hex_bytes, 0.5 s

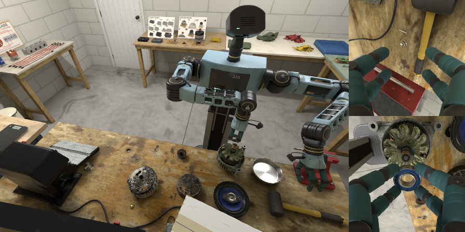R 280 648 521, 0 100 0, -43 0 -90, 19, tips 19 -17 130, 19 18 130, -19 18 130, -19 -17 131. L 532 683 301, 4 85 -53, 12 52 84, 47, tips 19 32 131, 19 -31 131, -19 -31 131, -19 31 131. Base. Camera 885, -2 69 72, 100 3 0

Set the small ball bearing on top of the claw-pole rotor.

8C07E29A98027FB7E3F7580080080080080080080080080080080080080080080080080080093A800800800800800800800800800800800800800800800
